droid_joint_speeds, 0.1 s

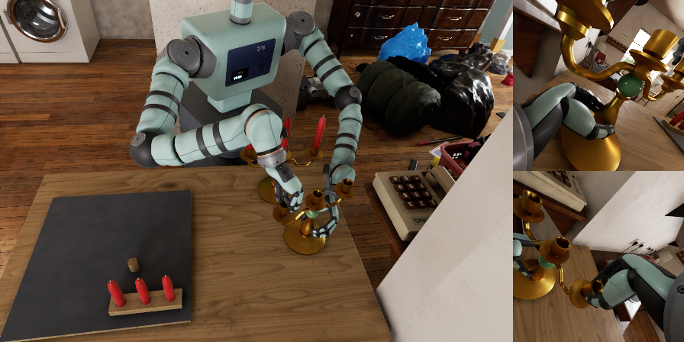R joints 58 55 -28 105 83 -107 74, 567 -237 196, 4 -3 -100, 100 8 4, 14, tips 11 21 104, 13 57 105, 5 38 53. L joints 69 18 -79 56 31 12 114, 585 -138 53, -14 -95 -26, -99 15 1, 31, tips 13 -15 105, 18 -58 105, 4 -60 105. Torso joints 258. Base. Camera 884 -623 790, -53 47 -71, 61 79 7

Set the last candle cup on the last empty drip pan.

[-0.03, -0.01, -0.01, 0.01, -0.04, 0.03, -0.01, 1.00, 0.000, 0.000, 0.000, 0.000, 0.000, 0.000, 0.000, 0.000, 0.000, 0.00, 0.00, 0.00, 0.00, 0.00, 0.00, 0.00, 0.80, 0.000, 0.000, 0.000, 0.000, 0.000, 0.000, 0.000, 0.000, 0.000, 0.000, 0.000, 0.000, 0.00]
